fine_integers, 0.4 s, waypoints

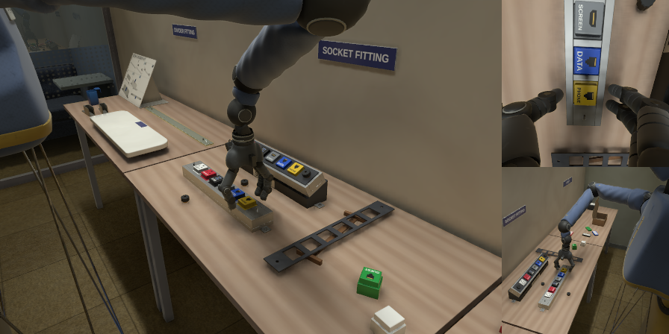R 609 -202 847, 2 1 -100, 100 -3 2, 77, tips 0 -51 177, 15 49 178, -15 49 178. Base. Camera 92 -992 1396, 51 75 -43, 82 -58 -4
60929,-20196,84676,22540,21845,375,7740,0,-5061,17677,1517,4938,17849,-1517,4921,17829,0,0,0

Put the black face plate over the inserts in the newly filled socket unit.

60964,-20261,86755,22348,21855,522,7837,0,-5106,17678,1517,4996,17850,-1517,5028,17825,-4,-1,0
